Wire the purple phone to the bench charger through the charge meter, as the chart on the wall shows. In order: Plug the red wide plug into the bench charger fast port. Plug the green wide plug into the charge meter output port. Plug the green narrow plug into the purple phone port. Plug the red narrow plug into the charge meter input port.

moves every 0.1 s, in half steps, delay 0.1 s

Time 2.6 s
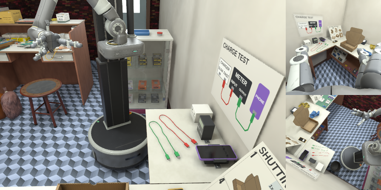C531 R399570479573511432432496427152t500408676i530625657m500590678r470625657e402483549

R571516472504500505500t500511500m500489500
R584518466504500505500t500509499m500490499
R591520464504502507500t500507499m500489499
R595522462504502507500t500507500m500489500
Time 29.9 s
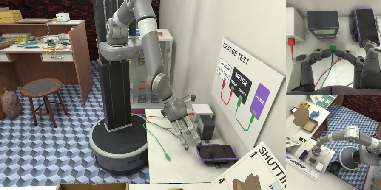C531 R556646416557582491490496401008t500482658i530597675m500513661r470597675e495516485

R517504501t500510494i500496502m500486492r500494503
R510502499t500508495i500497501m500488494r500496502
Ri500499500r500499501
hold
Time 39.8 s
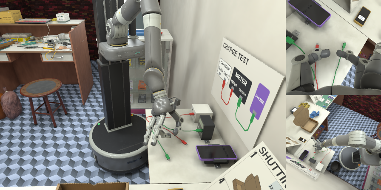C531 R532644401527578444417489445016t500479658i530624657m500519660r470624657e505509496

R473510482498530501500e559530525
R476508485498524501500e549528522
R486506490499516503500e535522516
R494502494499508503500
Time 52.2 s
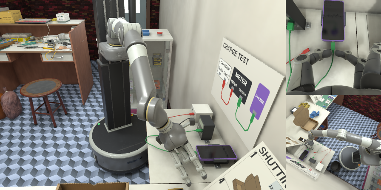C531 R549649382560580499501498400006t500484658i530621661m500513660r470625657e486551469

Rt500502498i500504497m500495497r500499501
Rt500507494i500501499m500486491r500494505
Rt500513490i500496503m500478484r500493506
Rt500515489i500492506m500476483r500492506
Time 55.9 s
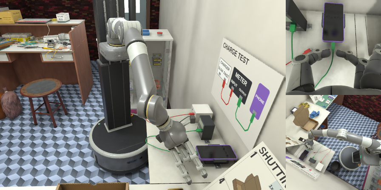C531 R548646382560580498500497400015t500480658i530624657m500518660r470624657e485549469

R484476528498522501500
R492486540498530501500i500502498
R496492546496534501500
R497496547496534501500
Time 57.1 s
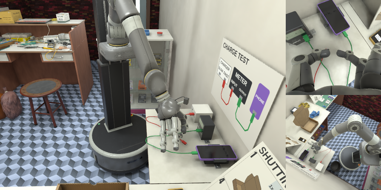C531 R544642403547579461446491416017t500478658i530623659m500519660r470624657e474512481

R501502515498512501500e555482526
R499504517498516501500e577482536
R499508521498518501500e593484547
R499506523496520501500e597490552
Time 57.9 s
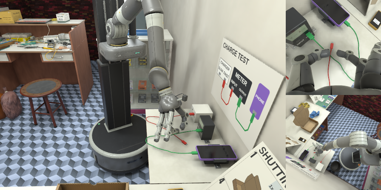C531 R544645413535578448425489434017t500478658i530623659m500519660r470624657e505507497

R499506517496516501500
R498502507
hold
hold
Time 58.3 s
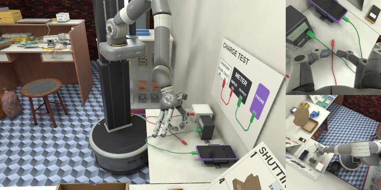C531 R543646416529577443420488442017t500478658i530623659m500519660r470624657e516508505

R492506484e505512496
R487512466e506522487
R493524460e510534480
R503534463e516542480
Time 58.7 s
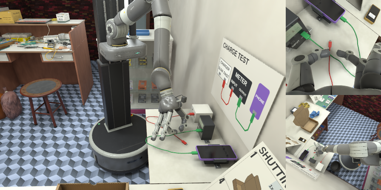C531 R542648412529577443420488442017t500478658i530623659m500519660r470624657e517511504

R515536474e521542487
R523530486498502501500e519534494
R523518501e521522506
R520510510e527516518
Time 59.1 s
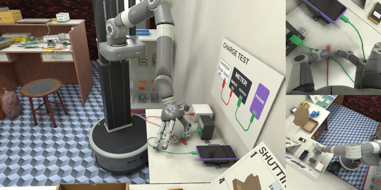C531 R545655407529577443419487442017t500478658i530623659m500519660r470624657e520519501

R514512510e529520518
R506518506e523520511
R501516502e514516504
Re507510502
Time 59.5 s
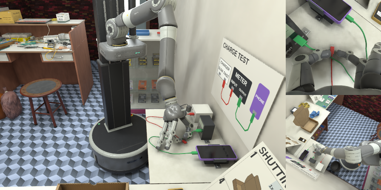C531 R548657408529577443419487443014t500482655i530623659m500519660r470624657e525522503

Rt500496504
Rt500495505
Rt500494505
Rt500494506
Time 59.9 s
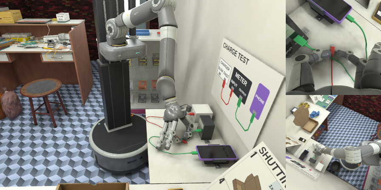C531 R548657408529577443419488443014t500482655i530623659m500519660r470624657e525522504

R498510501t500493506
R497494505t500492506
R497480509500502500500t500492506
R494474519500504500500t500494504
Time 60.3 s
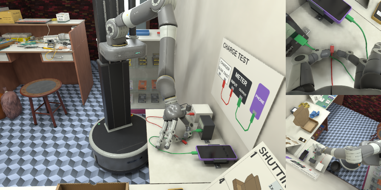C531 R547656409528577443419487443018t500478659i530623659m500519660r470624657e525521504

R492478526500506500500t500497502e518482534
R494490519
R497498505t500503497
Rt500504496
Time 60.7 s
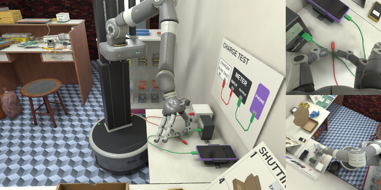C531 R546652413527577442417487445022t500474662i530623659m500519660r470624657e527518509

Rt500504497
R497496499
R483488493500496500500t500502499
R469482483500492500500
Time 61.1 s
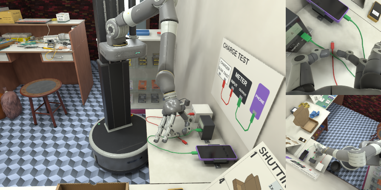C531 R545652413527577442418487445018t500478658i530623659m500519660r470624657e527518509

R476498472500492500500
R493520466
R513530475502498499500
R523526492
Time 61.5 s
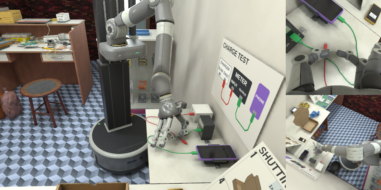C531 R542653407529577444420487441017t500479658i530623659m500519660r470624657e522518503

R528516508
R527510517
R516512511498500501500
R506518504
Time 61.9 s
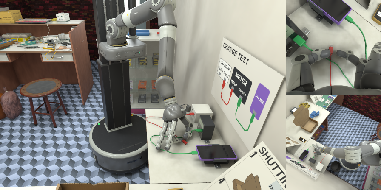C531 R547656408530577444420488441016t500480657i530623659m500519660r470624657e524522503

R501516502t500498502
hold
Rt500495504
Rt500495505
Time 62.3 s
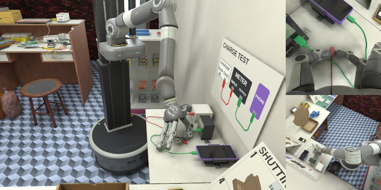C531 R548657408530577444420488441014t500482655i530623659m500519660r470624657e526523504

Rt500494505
Rt500493506
hold
Rt500498505i500502498m500496500
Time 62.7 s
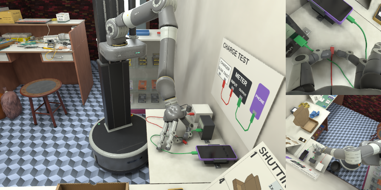C531 R548657408530577444420488441014t500482655i530623659m500519660r470624657e526523504

Rt500501503m500495500
Rt500502502m500495500
Rt500501502m500495500
Rt500501502m500495500
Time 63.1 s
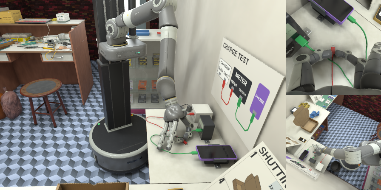C531 R549657408530577444420488441006t500485655i530622659m500514660r470624657e526523504

Rm500495500
Rt500501503m500500499
Rt500501502m500500499
Rt500501503
Rt500502503
hold
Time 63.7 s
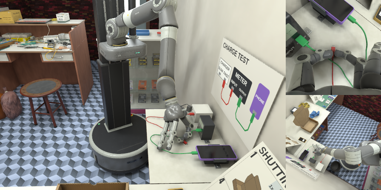C531 R549657408530577444420488441003t500487655i530622659m500513661r470624657e526523504

hold
Rt500501502
Rt500501503
hold
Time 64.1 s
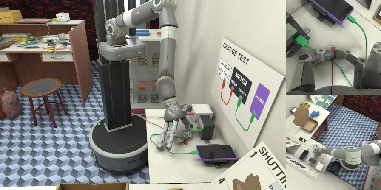C531 R549657408530577444420488441000t500490655i530622659m500513660r470624657e526523504

Rt500501503
hold
Rt500501502
Rt500501502
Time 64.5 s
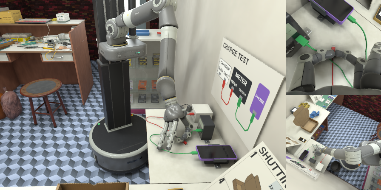C531 R548657408530577444420488441000t500492655i530622659m500513660r470624657e526523504

hold
hold
Rt500501502
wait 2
Rt500501502m500499499
hold
Rt500498501i500502498m500495497
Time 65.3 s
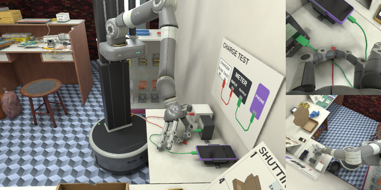C531 R549657408530577444420488441000t500494655i530622659m500514661r470624657e526523504

Rt500503498i500499501m500485492r500497503
Rt500508494i500495504m500478486r500493506
Rt500511494i500492506m500476485r500491508
Ri500491507r500492506
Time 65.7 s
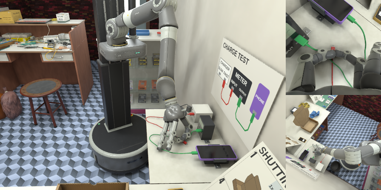C531 R548657408530577444420488441000t500494654i530620661m500512659r470622660e526523504

Ri500492506m500478486r500491507
Ri500492505
Ri500495503r500493505
Ri500496502
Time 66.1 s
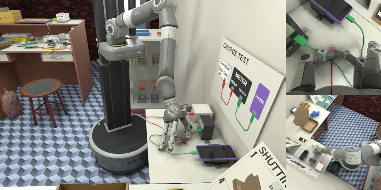C531 R548657408529577443420487441000t500494655i530609669m500511659r470614666e527523504

Ri500496502r500497502
Rt500504497i500502499m500485491r500500499
Rt500493501i500513491m500498497r500506495
Rt500485503i500516489m500507501r500505496
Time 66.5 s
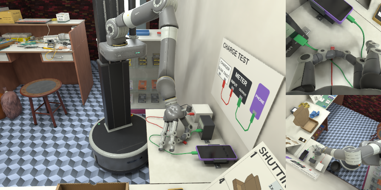C531 R548657408529577443420487441000t500494654i530607671m500511659r470614665e527523505

Rt500484505i500513490m500508502r500506495
Rt500484506i500509492m500507502r500506495
Rt500486506r500507494
Rt500489504i500505496r500504497
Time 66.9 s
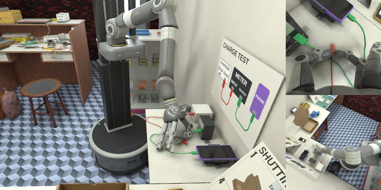C531 R548658408530577444420487441014t500481656i530620661m500518660r470623659e527524504

Ri500503497
R503506501t500493503i500505496
Ri500502498
Rt500495504
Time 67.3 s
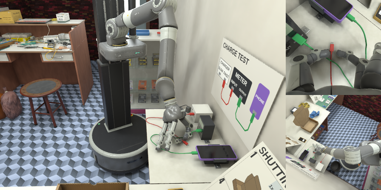C531 R547658408530577444420488441019t500477657i530624658m500519660r470625657e526524504

hold
R503504501t500496504
R501492502
R497478505t500497503
R492470515t500499501e490466514
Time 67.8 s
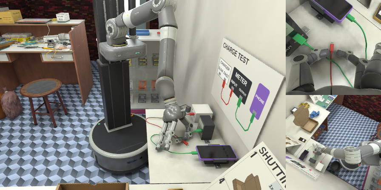C531 R547657408530577444420488441020t500475660i530624657m500519660r470625657e526523504

R488468527t500501500e492462520
R486474528t500503499e497468522
R490482522t500504498e499478517
R493492511t500504498e499488509
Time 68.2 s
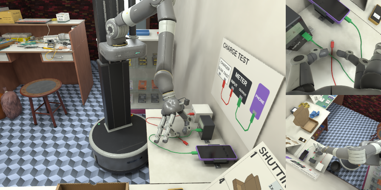C531 R545650413530577444420487441021t500475660i530624657m500519660r470625657e524516508

Rt500503498e499496503
R500500500
hold
R502500499t500499500m500502500
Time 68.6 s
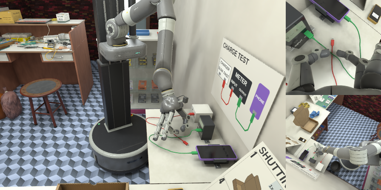C531 R544649414530577444420487441017t500478658i530624657m500519660r470625657e524514509

R505504490503494501500t500499500
R512506479505488503500
R516506472508484504500
R517506469509482503500
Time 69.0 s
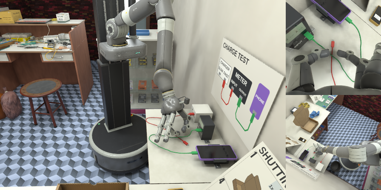C531 R546650412531578446423488437019t500478658i530624657m500520660r470625657e521514505

R514510472507486502500
R508518480504490501500
R506524494
R501526497
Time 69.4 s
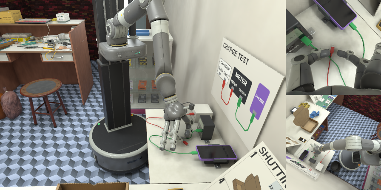C531 R549653407535582454430489429020t500478658i530625657m500521660r470625657e509516494

R500524500500500500500
R499520503
R498510501
R498508501t500499500
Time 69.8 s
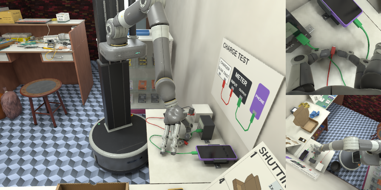C531 R549657407535582454431490428019t500478658i530625657m500521660r470625657e511519492

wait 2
Rt500498501
hold
Rt500503502m500495500
hold
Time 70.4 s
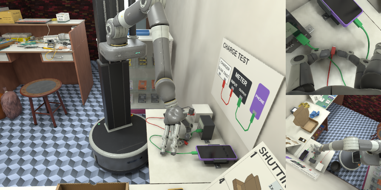C531 R550658407535582454431490429019t500478657i530625657m500521660r470625657e511520492

Rt500504501m500495500
Rt500504501m500495500
Rt500499501m500495500
Rt500498500m500495499
